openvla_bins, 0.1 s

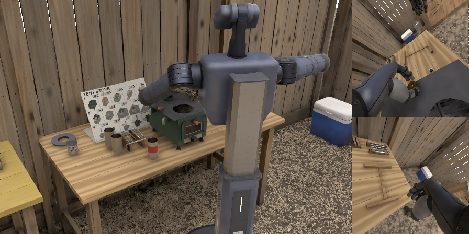R 477 -161 2175, -1 88 47, 35 -44 83, 28, tips 15 25 124, 21 68 125, 4 69 125, -13 69 122, -28 71 109. L 103 -117 2165, 0 88 47, -75 30 -58, 26, tips 24 -28 123, 24 -65 124, 5 -72 125, -10 -42 58, -22 -41 53. Base. Camera 1836, 1 -89 -46

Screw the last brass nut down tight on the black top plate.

128 128 128 128 128 128 74 128 128 128 128 128 128 128 128 128 128 128 128 128 128 128 128 128 128 128 119 123 127 127 128 128 128 129 128 129 128 128 128 128 129 128 129 129 128 128 128
